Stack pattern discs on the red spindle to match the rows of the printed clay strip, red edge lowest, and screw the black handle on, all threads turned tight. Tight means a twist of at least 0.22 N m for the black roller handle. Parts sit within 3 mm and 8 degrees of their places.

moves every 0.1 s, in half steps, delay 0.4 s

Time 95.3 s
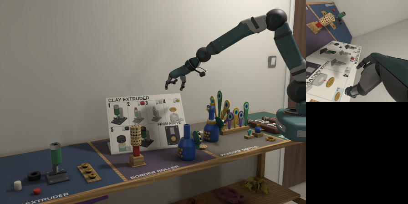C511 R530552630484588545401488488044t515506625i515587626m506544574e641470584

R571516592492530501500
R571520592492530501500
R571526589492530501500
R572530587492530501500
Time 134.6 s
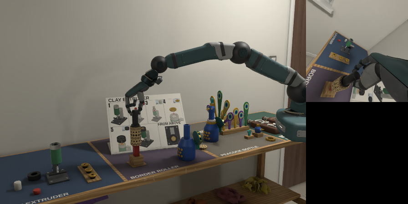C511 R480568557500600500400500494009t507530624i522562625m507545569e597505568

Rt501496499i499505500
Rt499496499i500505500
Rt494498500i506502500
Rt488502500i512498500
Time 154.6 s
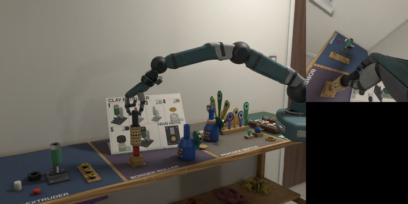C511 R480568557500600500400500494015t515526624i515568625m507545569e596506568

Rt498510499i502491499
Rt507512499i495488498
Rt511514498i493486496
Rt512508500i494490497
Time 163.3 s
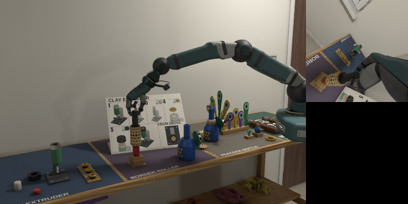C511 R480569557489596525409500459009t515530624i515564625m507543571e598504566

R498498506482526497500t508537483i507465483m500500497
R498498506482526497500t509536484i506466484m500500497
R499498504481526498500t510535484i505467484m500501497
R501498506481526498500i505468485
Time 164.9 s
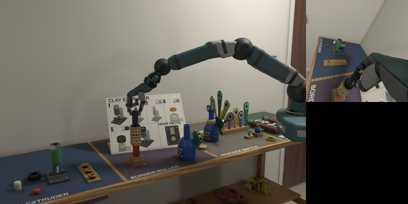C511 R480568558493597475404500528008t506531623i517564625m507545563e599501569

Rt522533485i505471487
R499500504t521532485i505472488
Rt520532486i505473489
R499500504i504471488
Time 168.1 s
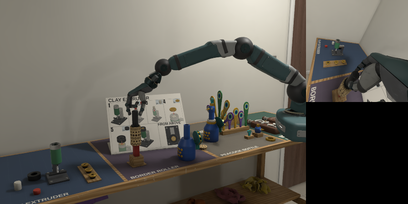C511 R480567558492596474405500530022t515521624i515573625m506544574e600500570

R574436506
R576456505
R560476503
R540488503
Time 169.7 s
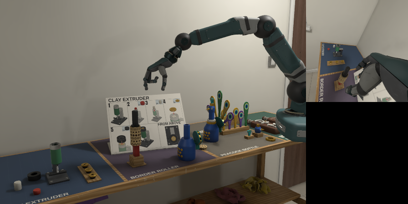C511 R502541560492596474405500531040t515509624i515584625m506544574e623478571

hold
hold
hold
hold
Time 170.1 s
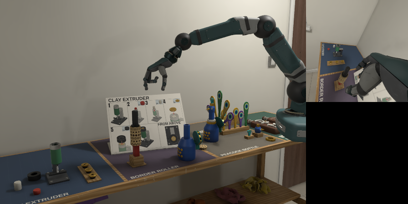C511 R502541560492596474405500531040t515509624i515584625m506544574e623478571

done
